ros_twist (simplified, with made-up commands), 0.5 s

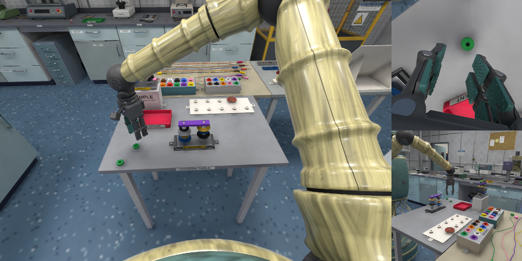R 702 57 102, 0 0 -100, 87 50 0, 43. Camera 130 -23 595, 70 -21 -68, -28 -96 0

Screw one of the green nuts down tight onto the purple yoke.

twist: {linear: {x: 0.008, y: 0.045, z: -0.081}, angular: {x: 0.01, y: -0.01, z: 0.53}}
gripper: {position: 0.043}
